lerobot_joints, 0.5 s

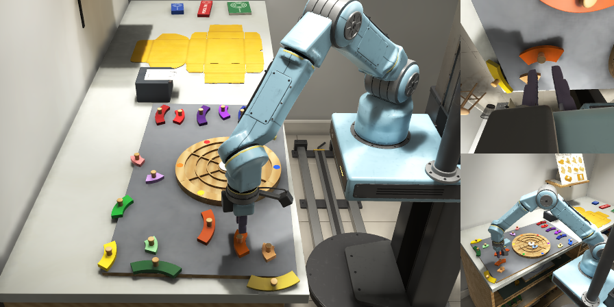R joints -47 47 -2 91 -11 50 22, 453 412 77, 0 0 -100, 17 -99 0, 21. Torso joints 520. Base. Camera 462 1224 859, 2 -81 -58, -100 -2 0
{"j1.pos": -47.4, "j2.pos": 46.8, "j3.pos": -1.8, "j4.pos": 90.6, "j5.pos": -11.0, "j6.pos": 49.8, "j7.pos": 21.8, "grip.pos": 29, "t1.pos": 520.2, "forward.pos": 0.0, "left.pos": 0.0, "turn_left.pos": 0.0}

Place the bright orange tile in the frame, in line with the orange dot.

{"j1.pos": -47.2, "j2.pos": 48.0, "j3.pos": -1.4, "j4.pos": 90.2, "j5.pos": -10.5, "j6.pos": 48.4, "j7.pos": 21.9, "grip.pos": 29, "t1.pos": 520.0, "forward.pos": 0.0, "left.pos": 0.0, "turn_left.pos": 0.0}
